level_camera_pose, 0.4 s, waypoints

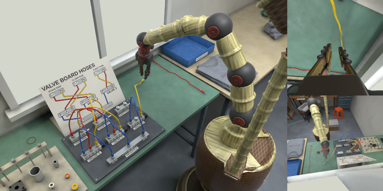R -1 916 1155, 0 98 20, -88 -10 47, 22. Base. Camera 1049, 0 69 72, 100 1 0
R500729539500598520412490547022 B500500500

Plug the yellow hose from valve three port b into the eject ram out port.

R496742553509592538404498528022
